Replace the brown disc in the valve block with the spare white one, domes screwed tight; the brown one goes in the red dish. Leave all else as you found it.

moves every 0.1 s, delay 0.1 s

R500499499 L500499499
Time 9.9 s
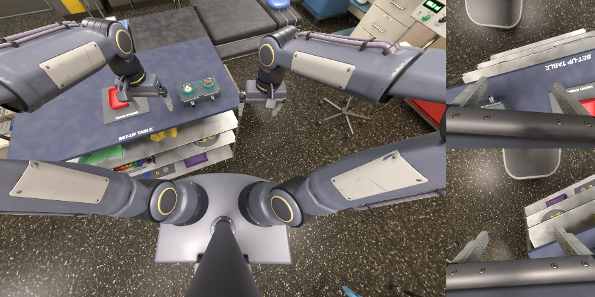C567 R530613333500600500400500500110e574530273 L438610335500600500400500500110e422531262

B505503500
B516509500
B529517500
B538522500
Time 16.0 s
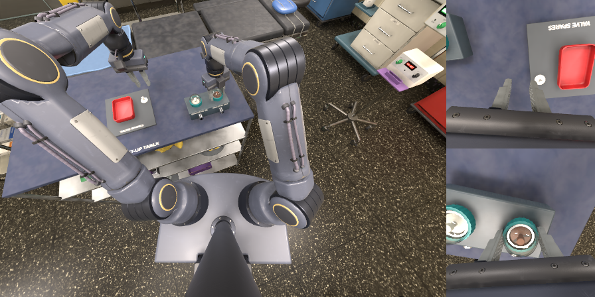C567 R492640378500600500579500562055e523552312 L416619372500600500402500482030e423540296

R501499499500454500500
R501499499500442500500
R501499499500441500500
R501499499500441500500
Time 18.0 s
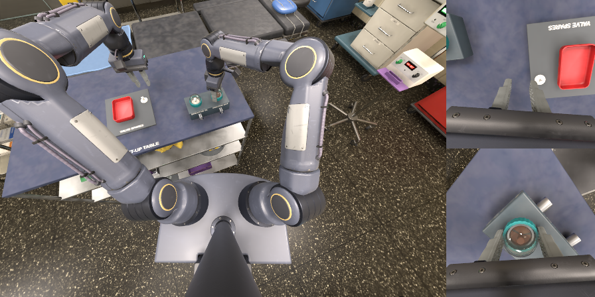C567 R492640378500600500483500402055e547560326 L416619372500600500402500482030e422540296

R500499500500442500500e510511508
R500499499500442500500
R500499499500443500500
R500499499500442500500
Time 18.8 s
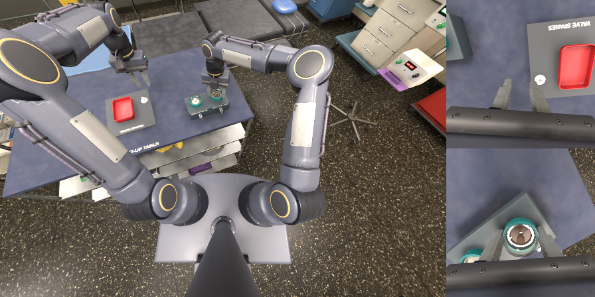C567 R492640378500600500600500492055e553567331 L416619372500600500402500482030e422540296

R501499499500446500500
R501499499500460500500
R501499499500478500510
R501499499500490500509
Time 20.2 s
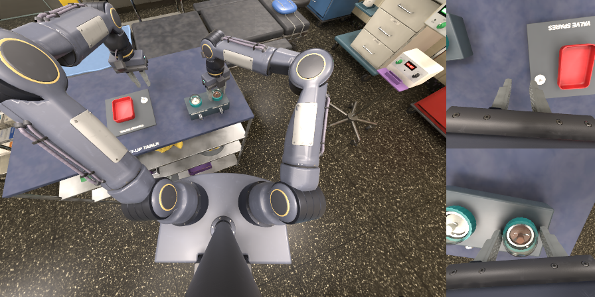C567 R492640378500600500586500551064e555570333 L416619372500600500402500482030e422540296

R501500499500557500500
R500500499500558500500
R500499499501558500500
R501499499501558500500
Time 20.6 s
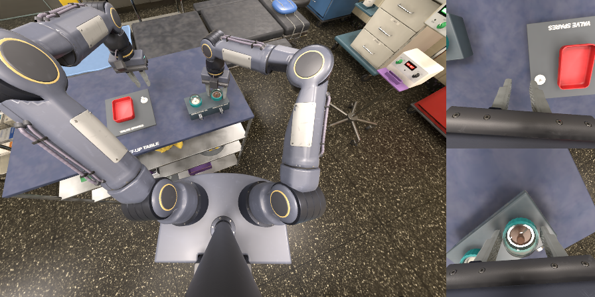C567 R492640378500600500596500471064e553567331 L416619372500600500402500482030e422540296

R501499499500557500500
R501499499500557500500e493495496
R501499499500558500500
R501499499500558500500
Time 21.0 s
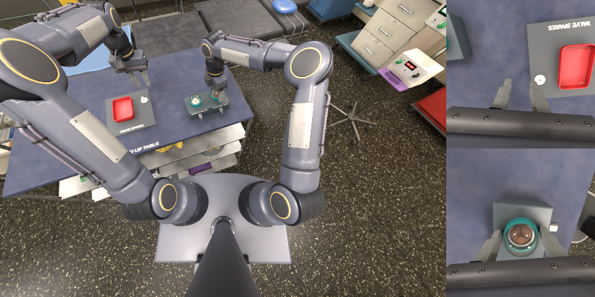C567 R492639378500600500543500410064e550563328 L416619372500600500402500482030e423540296

R500499499500558500500
R501499499500557500500
R501499499500557500500
R501499499501558500500
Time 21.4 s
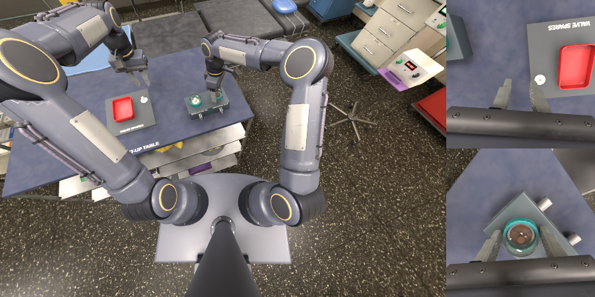C567 R492639378500600500462500408064e546559325 L416618372500600500402500482030e423540296

R501499499500558500500
R501499499500558501500e492495496
R500499499500558501500
R501500499500557500500
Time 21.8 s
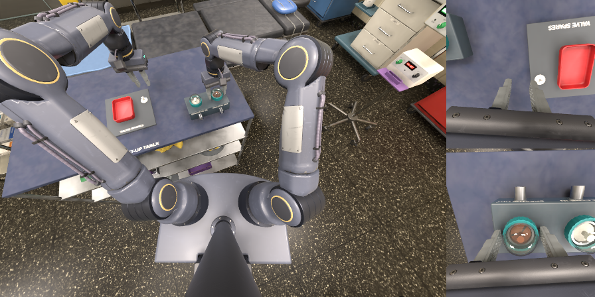C567 R492639378500600500406500467064e542556323 L416619372500600500402500482030e423540296

R501499499500557500500
R501499499500559500500
R501499499500559500500
R501500499500557500500
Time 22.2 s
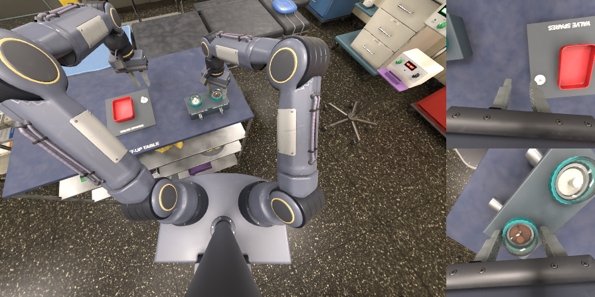C567 R492639378500600500412500548064e537554320 L416619372500600500402500482030e423540296

R501499499501557500500
R501499498500558500500e489498494
R500499499500558500500
R501500499500558500500
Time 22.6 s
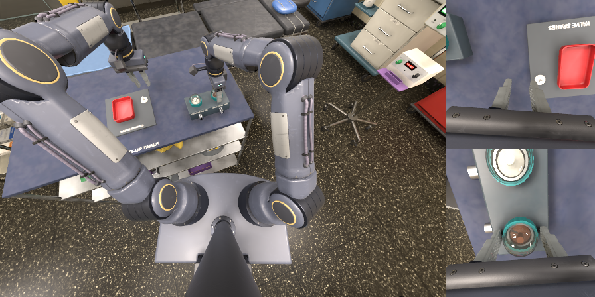C567 R492639378500600500476500597064e532552316 L416619372500600500402500482030e423540296

R501499499501558500500
R501499499501557500500
R501499499500555500500
R501499499500539500500
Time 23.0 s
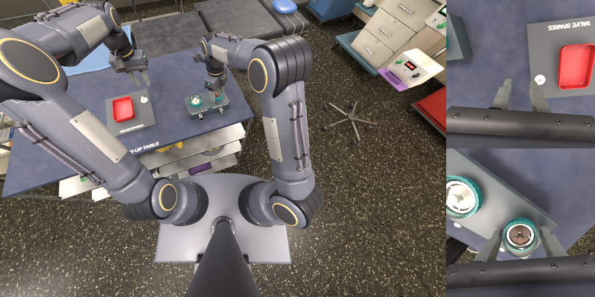C567 R492639378500600500556500583064e526551313 L416619372500600500402500482030e423540296

R501500499500521500480
R501500499500509500500
R501499499500504500500
hold
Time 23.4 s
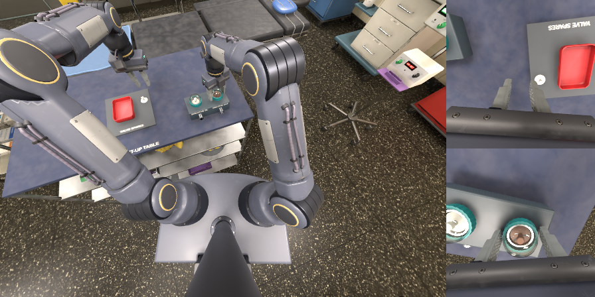C567 R492639378500600500578500562056e523551312 L416619372500600500402500482030e423540296

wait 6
R502498499
hold
hold
R502498499500477500500
R502498499500454500500
R502498499500442500500e518500509
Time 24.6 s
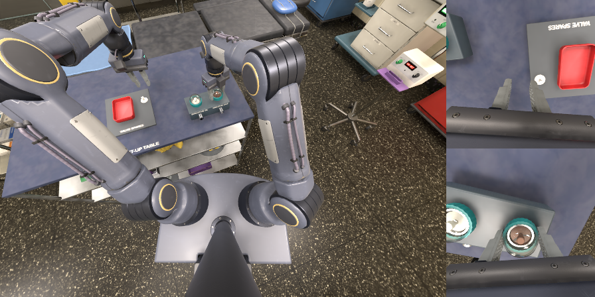C567 R492639378500600500571500570054e524551312 L416619372500600500402500482030e423540296

R502498499500441500500
R502498499500442500500
R502498499500442500500
R502498499500442500500
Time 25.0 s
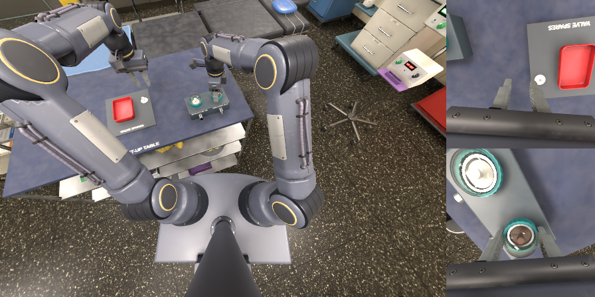C567 R492640378500600500497500600054e530552315 L416619372500600500402500482030e423540296

R502498500500443500500
R502498500500443500500
R502498500500441500500
R502498500500442500500
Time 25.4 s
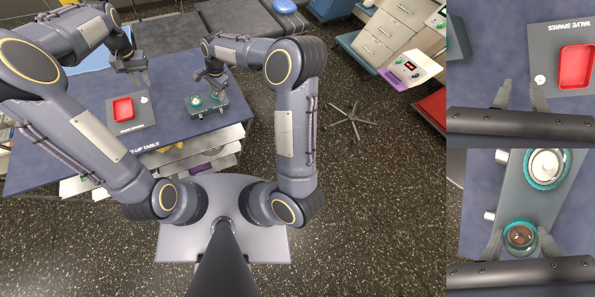C567 R492640378500600500424500564054e536553318 L416619372500600500402500482030e423540296

R502498500500441500500
R502498500500442500500
R501498500500442500500e513510510
R501498500500441500500
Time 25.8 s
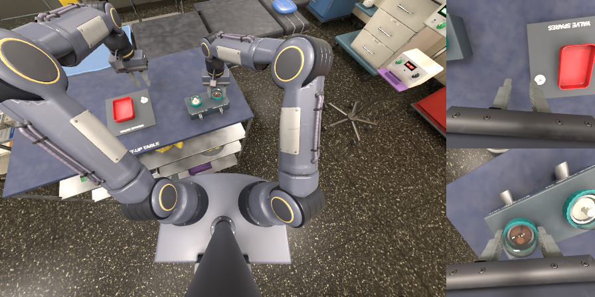C567 R492639377500600500401500487054e541555321 L416619372500600500402500482030e423540296

R501498500500442500500
R501498500500443500500
R501498500500442500500
R501498500500441500500
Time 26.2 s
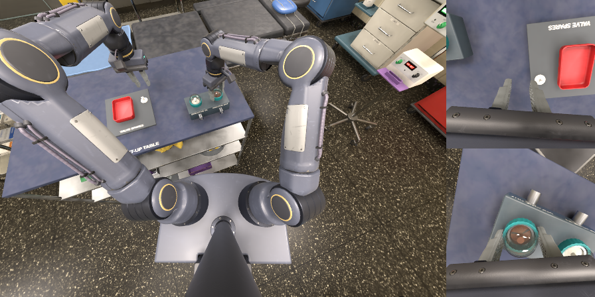C567 R492639378500600500443500418054e546558324 L416619372500600500402500482030e423540296

R500498500500442500500
R500498500500443500500
R500498499500442500500
R500498499500442500500e509511508
